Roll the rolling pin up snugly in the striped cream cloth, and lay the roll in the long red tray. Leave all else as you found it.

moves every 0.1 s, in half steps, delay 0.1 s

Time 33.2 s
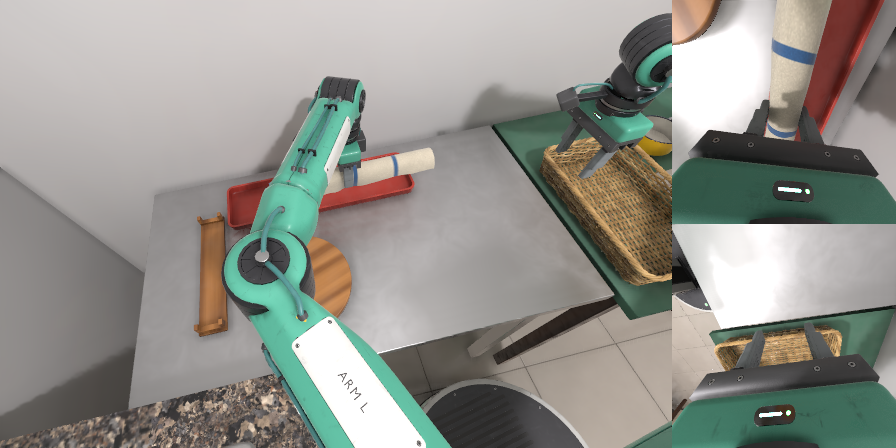C558 R607627357500600500476500597060e698572337 L494652376500600500478500598041e474595284

hold
hold
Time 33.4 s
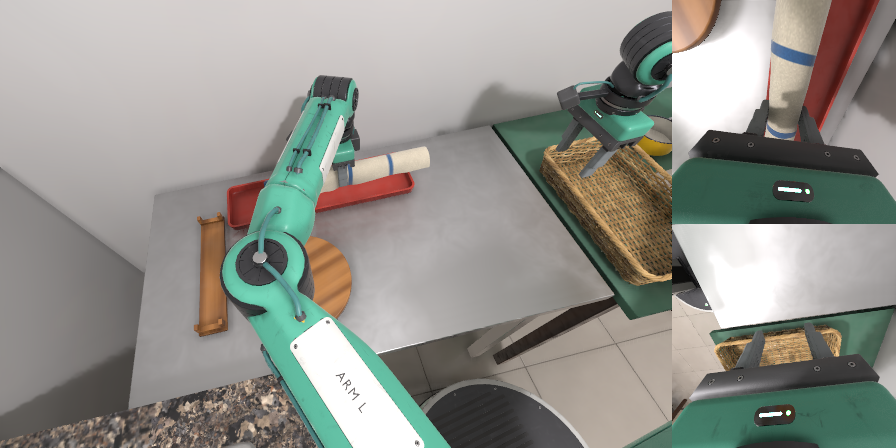C558 R607627357500600500476500597060e698571337 L492651376500600500478500598041e474594284

hold
hold
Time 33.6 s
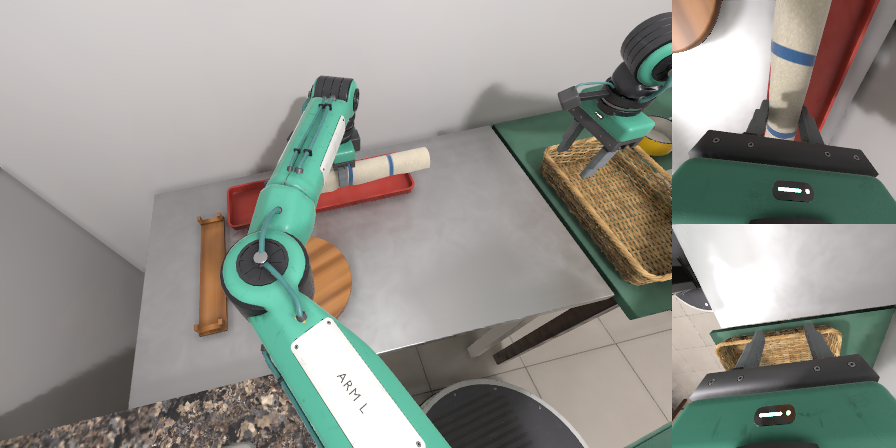C558 R607627357500600500476500597060e698571337 L492651376499600500478500598041e474594284

R498496496
hold
R498498496 L501496497
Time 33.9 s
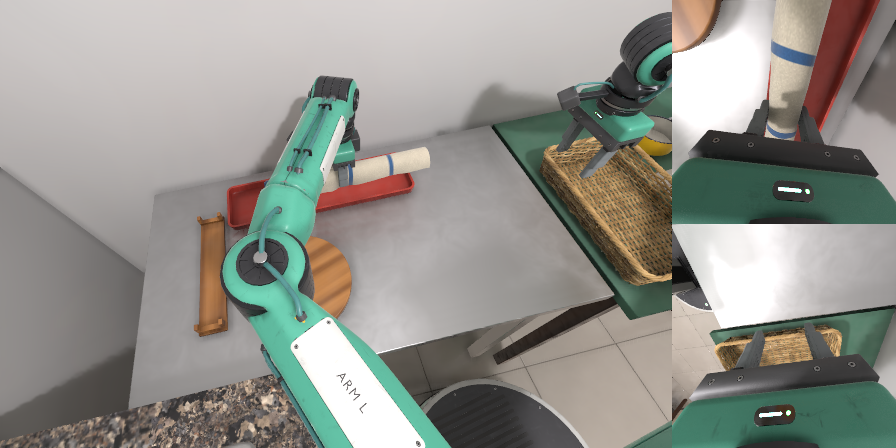C558 R607627357500600500476500597060e698571337 L492651376499600500478500598041e474594284

hold
hold
hold
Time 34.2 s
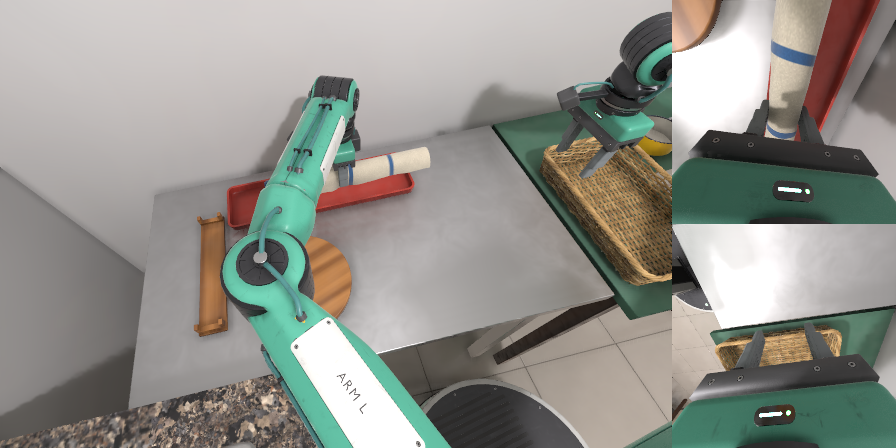C558 R607627357500600500476500597060e698571337 L492651376499600500478500598041e474594284

L478504498
L454514500
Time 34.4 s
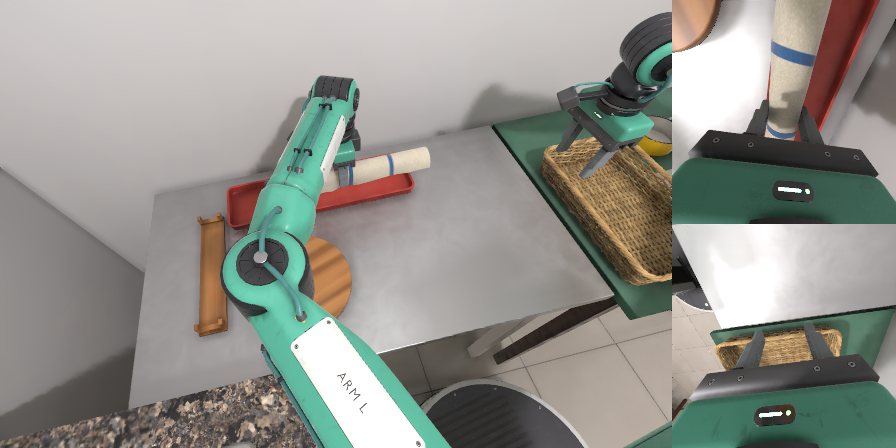C558 R607627357500600500476500597060e698571337 L492651376499600500478500598041e474594284

L428526502
L420536504
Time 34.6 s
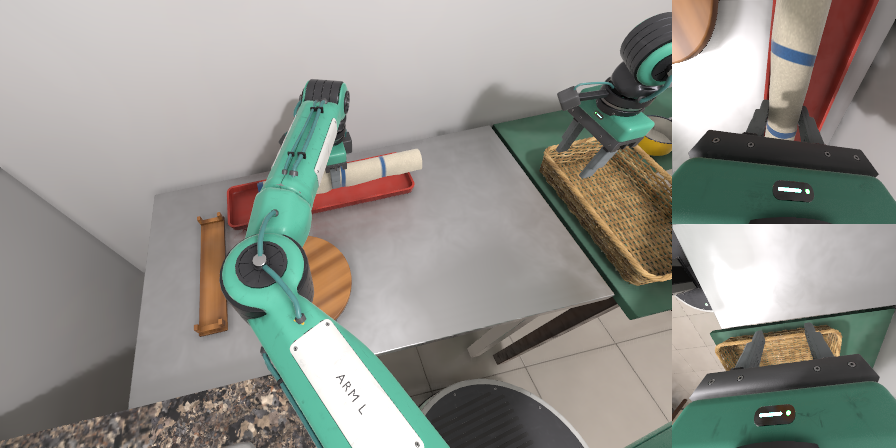C558 R607627357500600500476500597060e698571337 L486653376500600500478500598041e473595284

L436554503500498500500
L462566500e515532510
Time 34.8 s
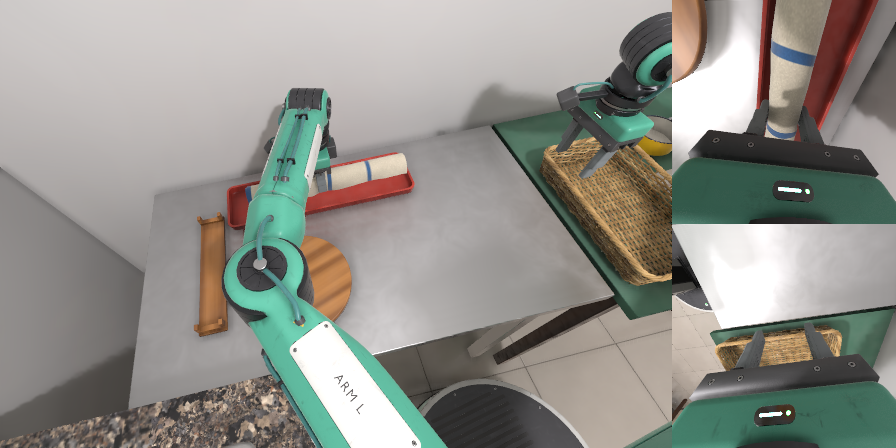C558 R607627357500600500476500597060e698571337 L477658377500600500478500598041e473598283

L485560497
L495538498
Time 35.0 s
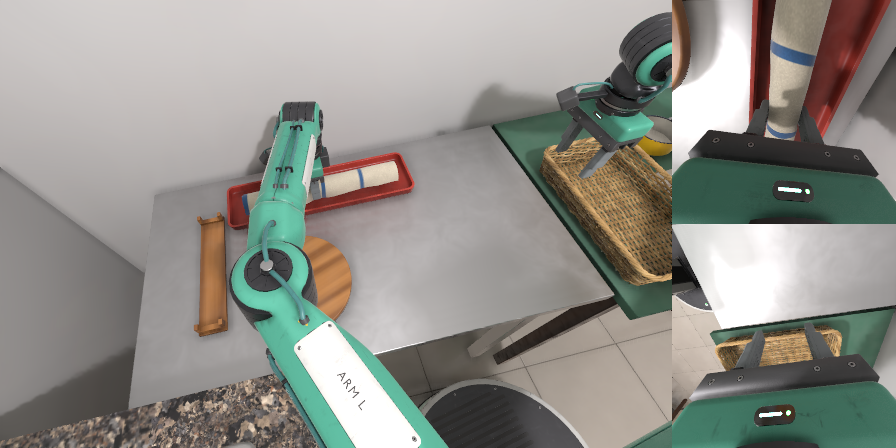C558 R607627357500600500476500597060e698571337 L474666377500600499478501597041e474601284

L501518497
hold
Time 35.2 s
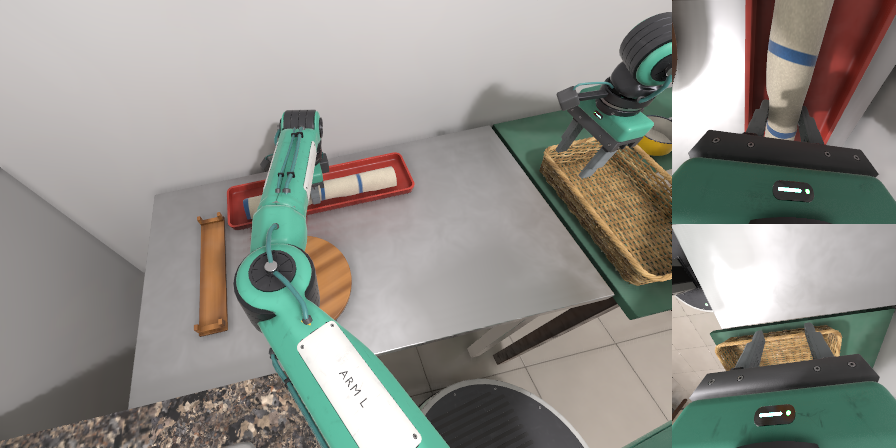C558 R607627357500600500476500597060e698571337 L474669377500600500478500597041e475603284

R499498498
hold
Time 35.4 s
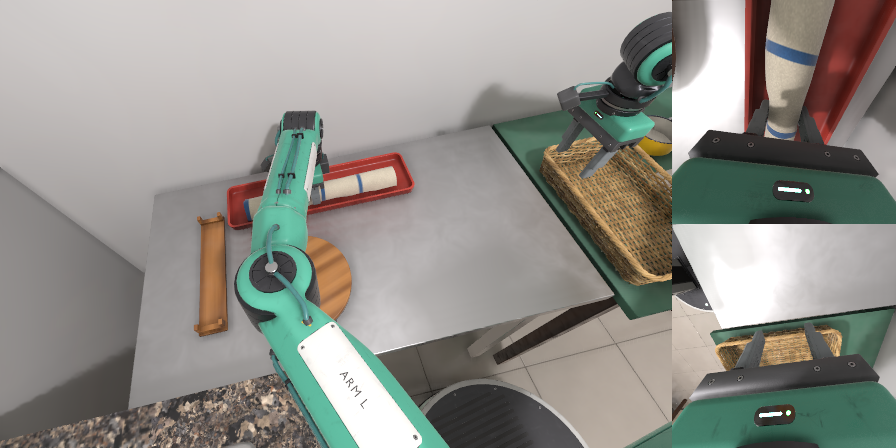C558 R607627357500600500476500597060e698571337 L474669377500600500478500597041e475604284

L501500497500500500514
hold
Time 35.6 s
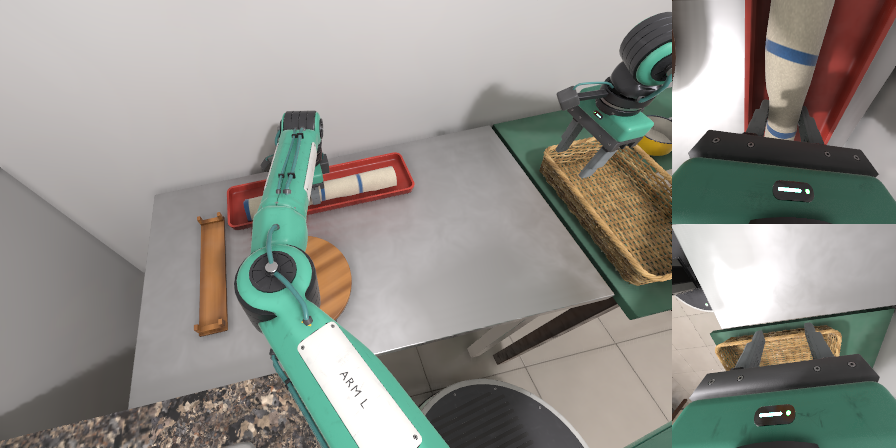C558 R607627357500600500476500597060e697571337 L474669377500600500478500597041e475604284

L501500497500498500500
L501496497
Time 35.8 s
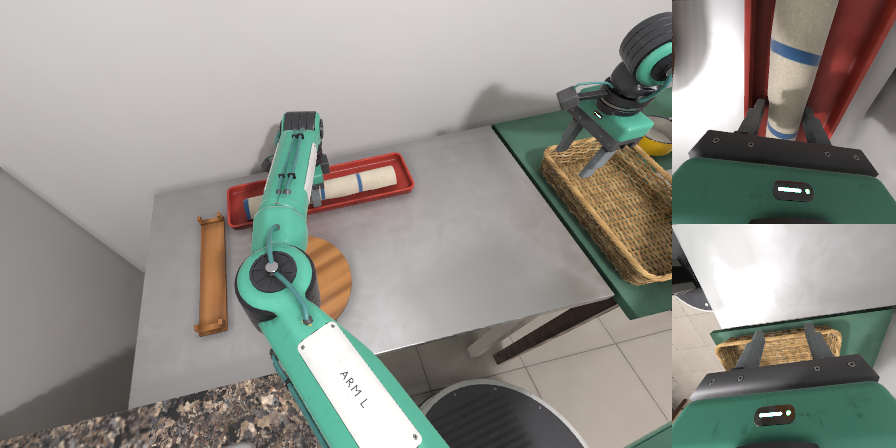C558 R607627357500600500476500597060e697571337 L474670377500600500477500597055e475604284

L501492497
L500478496500502500500
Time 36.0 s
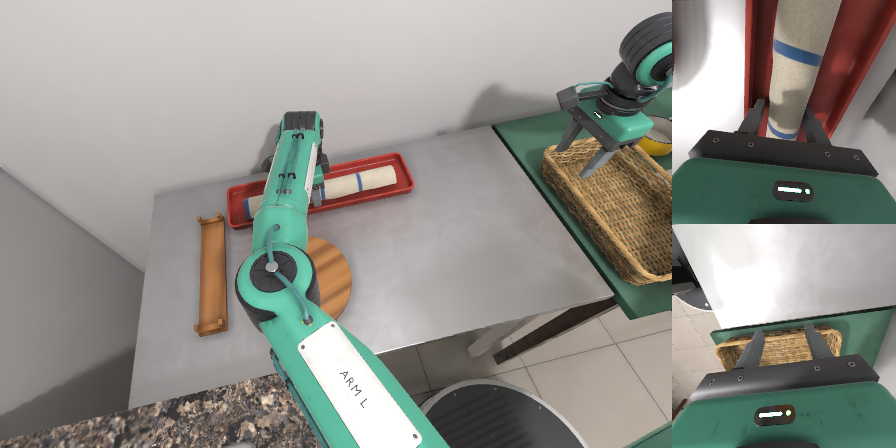C558 R607627357500600500476500597060e697571337 L474670377500600500477500597055e475604284

L498458496500502500509
L499430498
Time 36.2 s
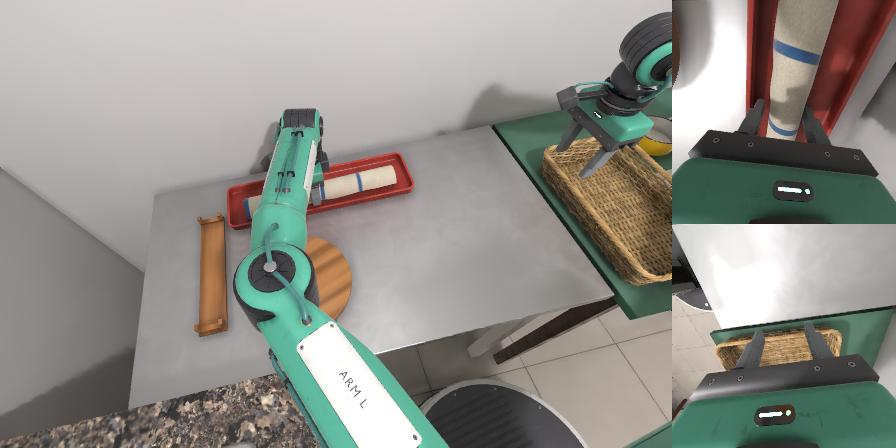C558 R607627357500600500476500597060e697571337 L474667377500600500478500597055e475603284

L501408497502500499517
Re496500502 L501396497e504448503
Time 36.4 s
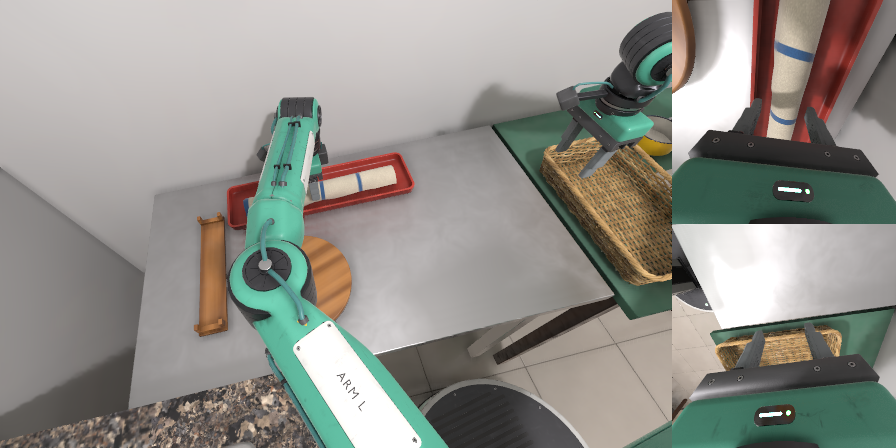C558 R607627357500600500476500597060e697571337 L474659377500600500478500597074e474600284

L500398496500500500507
L501410497
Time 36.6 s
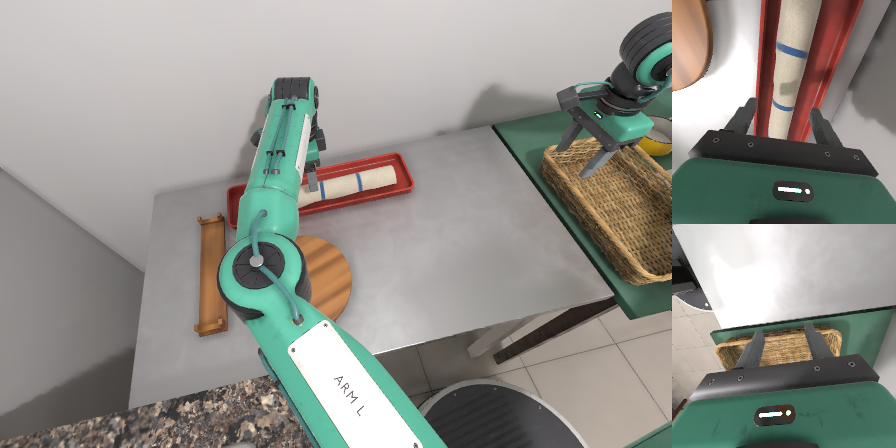C558 R607627357500600500476500597060e697571337 L474648377500600500478500597085e473595283

L502434499
L502462499
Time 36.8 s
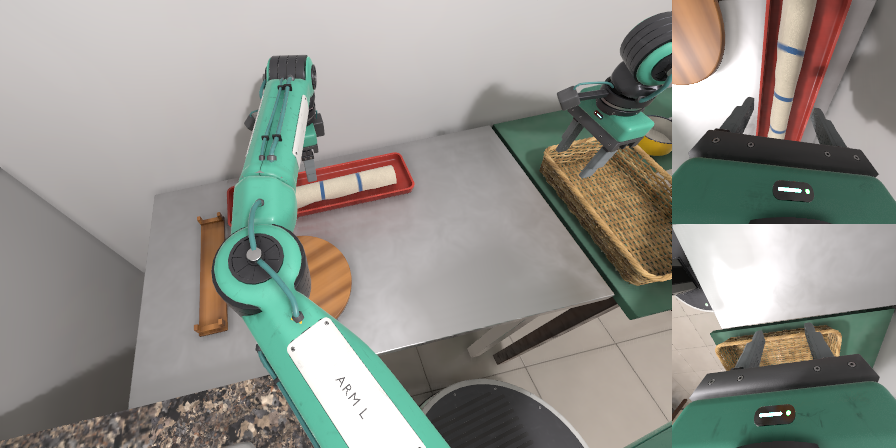C558 R607627357500600500476500597060e697571337 L474639377500600500478500597085e474590283

hold
hold
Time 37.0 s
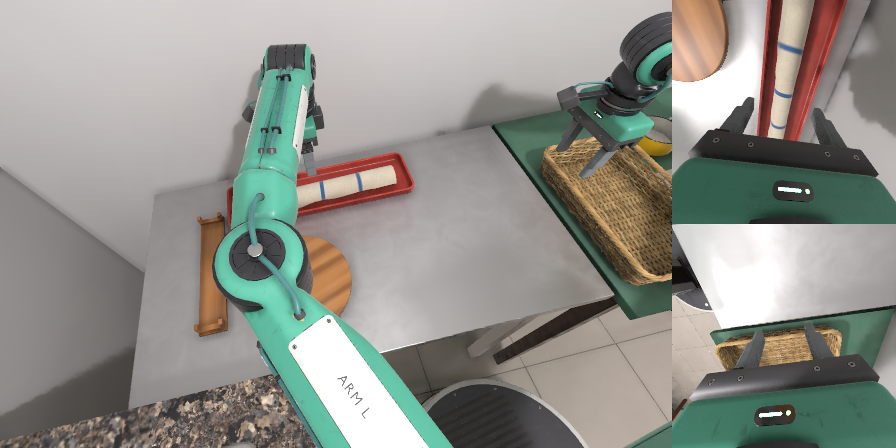C558 R607627357500600500476500597060e697571337 L474636377500600500478500597085e474588284

hold
L500498496
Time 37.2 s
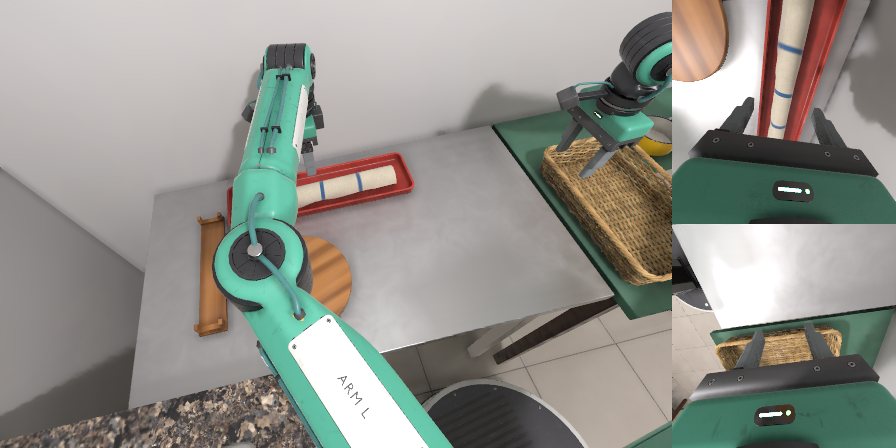C558 R607627357500600500476500597060e697571337 L474636377500600500478500597085e474588284

hold
hold
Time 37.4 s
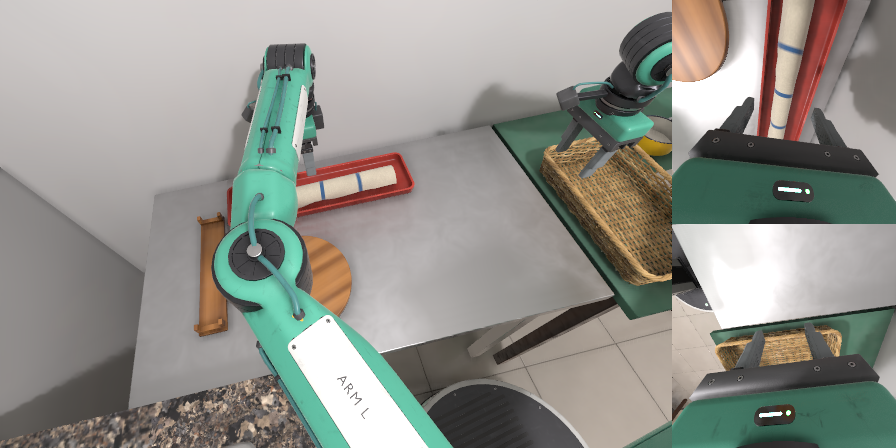C558 R607627357500600500476500597060e697571337 L474636377500600500478500597085e474588284

hold
hold
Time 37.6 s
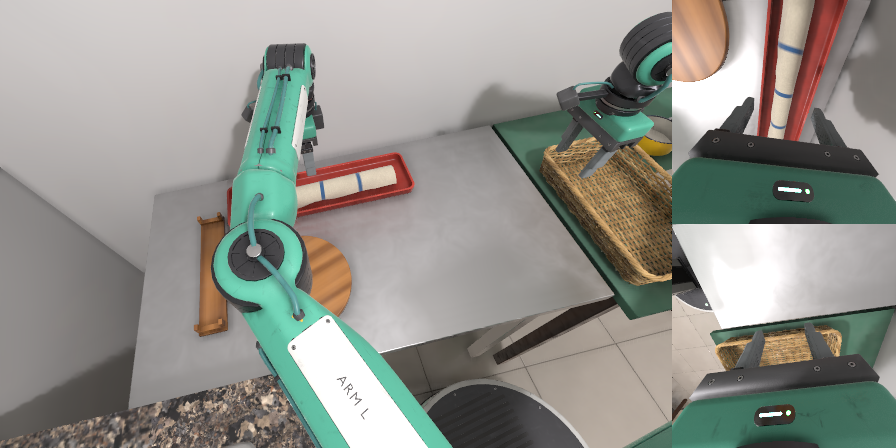C558 R607627357500600500476500597060e697571337 L474636377500600500478500597085e474588284

hold
hold
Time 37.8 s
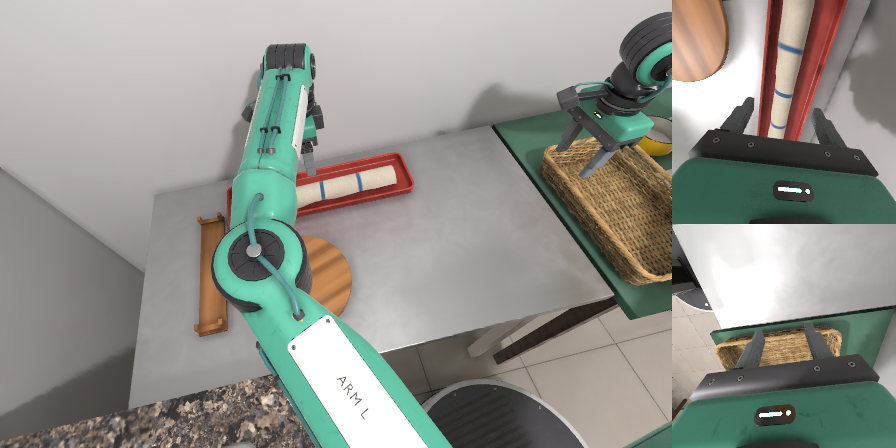C558 R607627357500600500476500597060e697571337 L474636377500600500478500597085e474588284

done
